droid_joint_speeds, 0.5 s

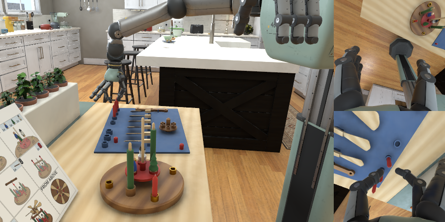R joints 88 52 -119 53 -61 18 75, 585 -554 113, 5 2 -100, 93 36 6, 26, tips 0 -22 145, 23 102 129, 0 21 147, -23 103 129. L joints 162 46 -139 121 -79 42 -122, 418 299 479, 0 0 -100, 0 -100 0, 126, tips 0 76 145, 23 -74 147, 0 -74 147, -23 -74 147. Torso joints 820. Base. Camera 683 680 493, -26 -90 -34, -96 27 3

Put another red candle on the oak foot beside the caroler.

[-0.12, -0.04, 0.02, -0.06, 0.11, -0.01, 0.00, 0.79, 0.000, 0.000, 0.000, 0.000, 0.000, 0.000, 0.000, 0.000, 0.000, 0.000, 0.000, 0.000, 0.00, 0.00, 0.00, 0.00, 0.00, 0.00, 0.00, 0.00, 0.000, 0.000, 0.000, 0.000, 0.000, 0.000, 0.000, 0.000, 0.000, 0.000, 0.000, 0.000, 0.000, 0.000, 0.000, 0.000]
